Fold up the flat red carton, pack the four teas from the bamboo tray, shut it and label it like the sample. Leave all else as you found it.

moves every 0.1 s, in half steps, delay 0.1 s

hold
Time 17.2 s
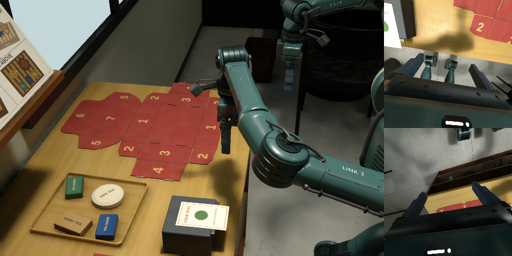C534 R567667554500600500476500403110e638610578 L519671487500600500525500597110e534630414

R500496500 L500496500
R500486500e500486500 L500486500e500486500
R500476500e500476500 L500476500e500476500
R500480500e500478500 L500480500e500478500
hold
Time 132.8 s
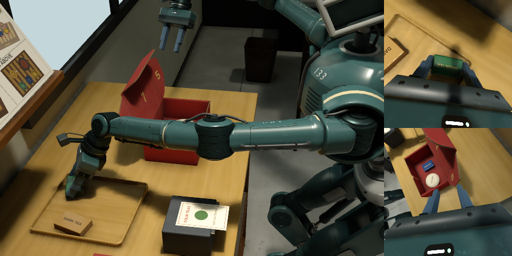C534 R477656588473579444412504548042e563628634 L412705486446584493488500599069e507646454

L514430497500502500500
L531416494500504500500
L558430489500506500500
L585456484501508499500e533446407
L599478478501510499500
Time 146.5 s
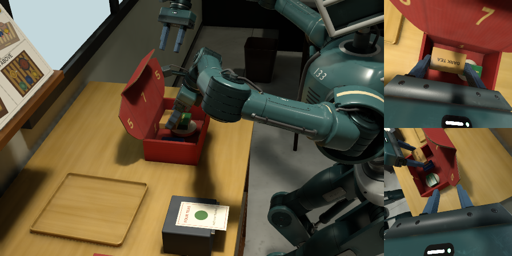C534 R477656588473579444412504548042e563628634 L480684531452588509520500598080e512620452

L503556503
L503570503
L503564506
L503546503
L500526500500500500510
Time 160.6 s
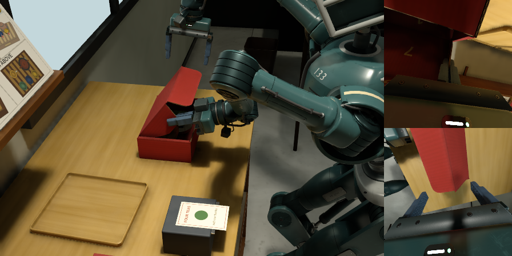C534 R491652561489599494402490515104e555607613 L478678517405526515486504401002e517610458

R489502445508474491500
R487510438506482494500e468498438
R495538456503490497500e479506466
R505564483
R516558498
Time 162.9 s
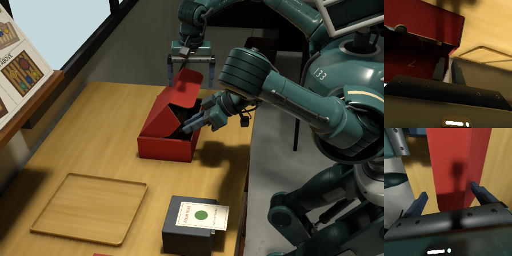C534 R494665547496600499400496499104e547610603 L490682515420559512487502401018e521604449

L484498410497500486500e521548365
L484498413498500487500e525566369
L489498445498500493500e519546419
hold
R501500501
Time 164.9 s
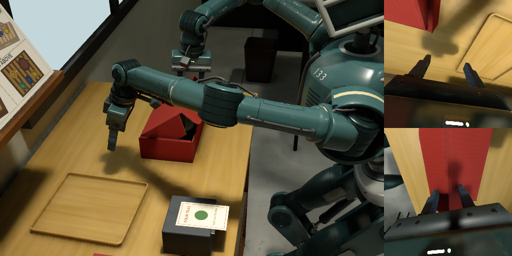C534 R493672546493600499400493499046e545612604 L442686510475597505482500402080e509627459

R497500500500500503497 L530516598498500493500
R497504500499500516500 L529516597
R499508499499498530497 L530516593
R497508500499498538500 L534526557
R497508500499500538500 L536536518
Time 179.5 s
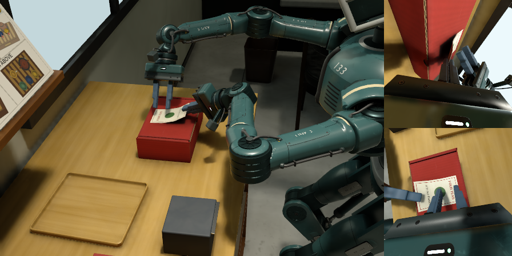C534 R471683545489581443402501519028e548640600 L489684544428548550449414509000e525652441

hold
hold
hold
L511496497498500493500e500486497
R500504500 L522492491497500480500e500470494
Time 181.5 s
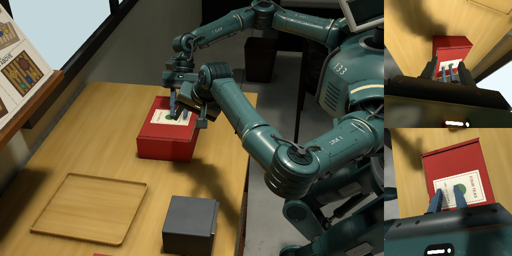C534 R484688541490581443402501519028e553638612 L491670506468585542411458517050e541639416

R509444520
R519424541
R533438564
R541462581
R544478590e555486570
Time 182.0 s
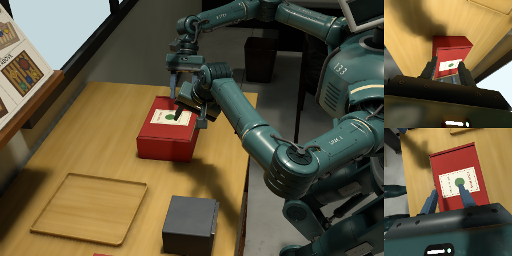C534 R487677547489581443402500519050e558632620 L491670506468585542411458517050e540639416

R546484591
R546486591
R534490569 L500500500
R516496532
hold
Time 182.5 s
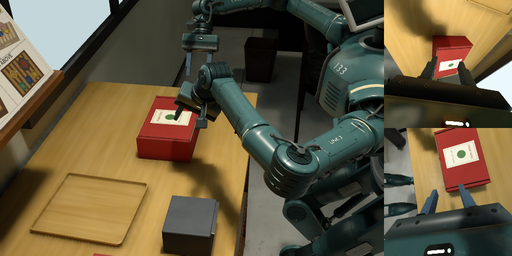C534 R500671573489581443402500519050e573631637 L491670506468585542411458517050e540639416

hold
hold
hold
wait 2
R497500500
hold
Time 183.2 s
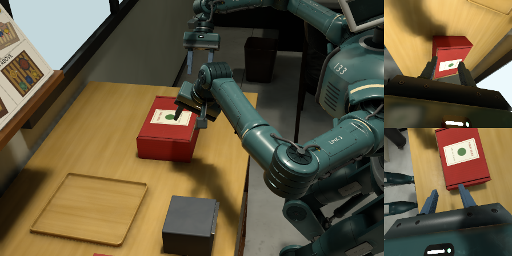C534 R500671573489581443402500519050e573631637 L491670506468585542411458517050e540639416

R500500500
hold
hold
hold
hold
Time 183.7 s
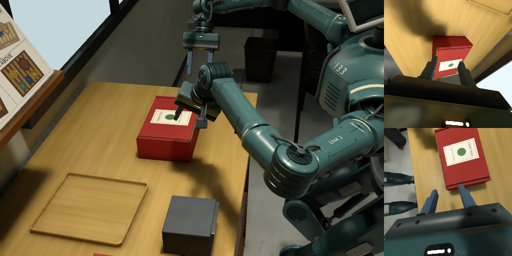C534 R500671573489581443402500519050e573631637 L491670506468585542411458517050e540639416

hold
hold
hold
hold
hold
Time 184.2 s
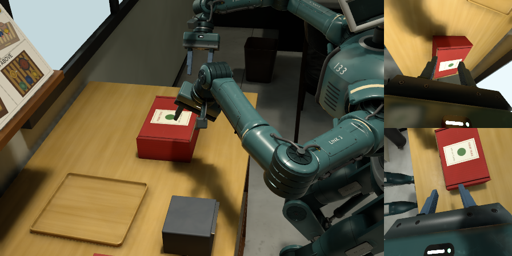C534 R500671573489581443402500519050e573631637 L491670506468585542411458517050e540639416

done
